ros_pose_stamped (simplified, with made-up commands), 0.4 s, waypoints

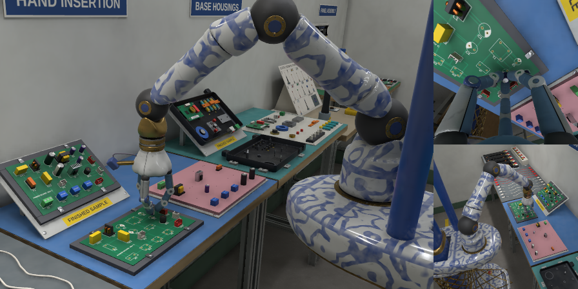R 467 307 30, 0 0 -100, 42 -91 0, 9, tips 0 -13 147, 11 5 147, -11 5 146. Base. Camera -248 958 510, 60 -74 -31, -77 -64 5
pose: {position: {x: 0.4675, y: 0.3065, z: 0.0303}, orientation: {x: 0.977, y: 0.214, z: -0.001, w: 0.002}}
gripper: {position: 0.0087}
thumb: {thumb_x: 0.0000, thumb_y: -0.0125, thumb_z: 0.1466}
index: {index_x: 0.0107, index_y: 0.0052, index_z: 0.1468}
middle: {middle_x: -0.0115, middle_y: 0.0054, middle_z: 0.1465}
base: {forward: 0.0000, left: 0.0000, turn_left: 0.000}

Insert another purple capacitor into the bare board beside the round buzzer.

pose: {position: {x: 0.4693, y: 0.3066, z: 0.0247}, orientation: {x: 0.976, y: 0.219, z: -0.003, w: -0.002}}
gripper: {position: 0.0000}
thumb: {thumb_x: 0.0000, thumb_y: -0.0101, thumb_z: 0.1454}
index: {index_x: 0.0072, index_y: 0.0029, index_z: 0.1448}
middle: {middle_x: -0.0079, middle_y: 0.0032, middle_z: 0.1445}
base: {forward: 0.0000, left: 0.0001, turn_left: 0.000}
